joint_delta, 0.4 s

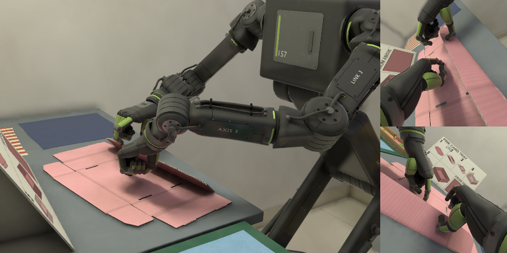R joints 30 33 -48 109 3 -52 47, 553 -100 48, 45 13 -89, 85 23 46, 27, tips 16 18 106, 16 76 108, 6 44 74, -10 40 66, -21 39 60. L joints 56 14 -51 61 74 -68 -47, 571 21 9, 1 -3 -100, -24 97 -3, 0, tips 33 -78 94, 29 -110 121, 5 -40 64, -10 -37 58, -22 -38 55. Torso joints 371. Base. Camera 981 828 438, -53 -79 -31, -84 54 3

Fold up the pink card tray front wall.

R501498499493499505499501t500499501i500499499m500500500r499500500l500501500 L501498493494495495498500t500499501i500510503m500500500r500500500l501500500 B500500500
